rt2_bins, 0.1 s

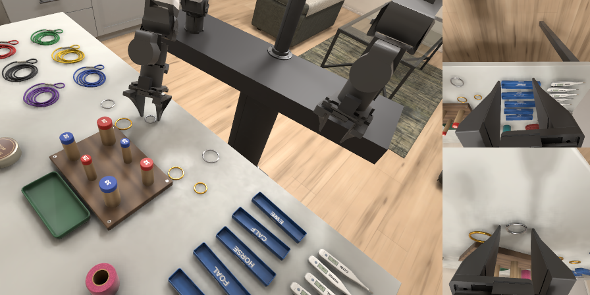R 439 -147 14, 46 19 -87, -38 92 0, 46. L 318 290 163, 24 -2 -97, 5 100 -1, 48. Camera 853 284 574, -60 -28 -75, -56 81 14

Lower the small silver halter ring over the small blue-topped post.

0 129 128 128 128 127 128 129 128 128 128 128 128 128 93
